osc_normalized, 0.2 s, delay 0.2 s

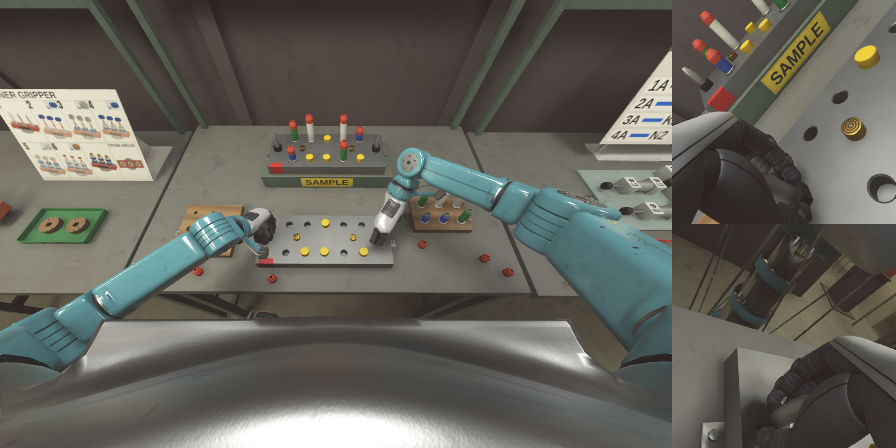R 393 -136 54, 0 -1 -100, -78 63 -1, 19, tips 16 29 124, 24 63 125, 6 63 125. L 395 198 56, 0 1 -100, -98 20 0, 19, tips 16 -29 124, 24 -62 125, 6 -64 125. Base. Head 0 60. Camera 96 0 636, 50 0 -87, 0 -100 0

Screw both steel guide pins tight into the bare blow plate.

[0.000, 0.000, -0.004, -0.011, 0.005, -0.495, 0.91, 0.001, 0.031, -0.011, 0.001, -0.013, -0.007, 0.002, -0.010, -0.005, 0.002, 0.007, 0.000, 0.002, -0.003, -0.495, 0.93, 0.000, 0.000, 0.000, 0.000, 0.000, 0.000, 0.000, 0.000, 0.000, 0.000, 0.000, 0.000, 0.000, 0.000]
